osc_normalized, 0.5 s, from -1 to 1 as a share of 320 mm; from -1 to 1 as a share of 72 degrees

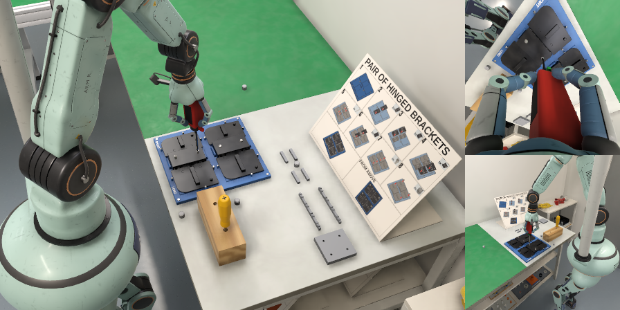R 319 221 971, 6 1 -100, 96 28 6, 34, tips 0 -19 144, 24 12 145, -27 11 145. Base. Camera 72 -754 1927, 24 63 -74, 93 -36 -1

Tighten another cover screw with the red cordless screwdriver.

[0.001, 0.000, -0.008, 0.000, 0.000, 0.000, 0.72, 0.000, 0.000, 0.000, 0.000, 0.000, 0.000, 0.000, 0.000, 0.000, 0.000, 0.000, 0.000]
